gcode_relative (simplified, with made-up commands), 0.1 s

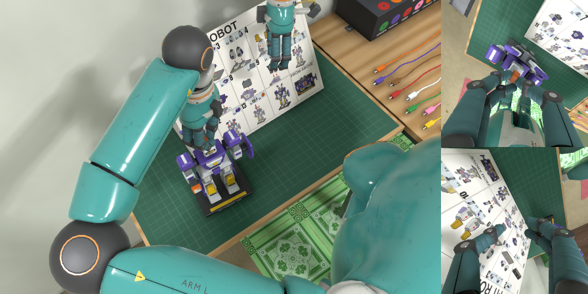R 482 -124 233, -3 16 -99, -81 57 12, 34, tips 0 -26 146, 12 25 147, -12 25 146. L 423 133 266, -1 5 -100, 27 -96 -5, 0, tips 0 9 145, 12 -11 148, -12 -3 144. Base. Camera 92 311 898, 41 -25 -88, -69 -72 -12

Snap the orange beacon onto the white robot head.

T1 G91 G1 X0.0 Y0.0 Z0.0 A0.0 B0.0 C0.0 S33.8
T2 G91 G1 X0.6 Y-0.1 Z-3.0 A0.4 B0.0 C0.2 S0.0
